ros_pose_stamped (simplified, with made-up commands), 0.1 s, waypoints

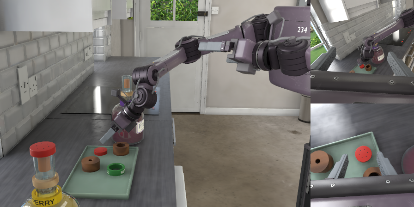R 692 -262 984, 54 -39 -74, -58 -82 0, 60. L 473 94 1322, 34 -94 -7, -89 -30 -34, 110. Camera 943 849 1441, -35 -89 -28, -93 36 1
right_pose: {position: {x: 0.6920, y: -0.2618, z: 0.9839}, orientation: {x: 0.890, y: -0.282, z: 0.341, w: 0.110}}
right_gripper: {position: 0.0600}
left_pose: {position: {x: 0.4733, y: 0.0941, z: 1.3222}, orientation: {x: 0.517, y: -0.518, z: 0.617, w: 0.289}}
left_gripper: {position: 0.1100}

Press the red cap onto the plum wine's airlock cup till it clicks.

right_pose: {position: {x: 0.6944, y: -0.2642, z: 0.9780}, orientation: {x: 0.890, y: -0.281, z: 0.341, w: 0.107}}
left_pose: {position: {x: 0.4734, y: 0.0938, z: 1.3222}, orientation: {x: 0.517, y: -0.518, z: 0.617, w: 0.289}}
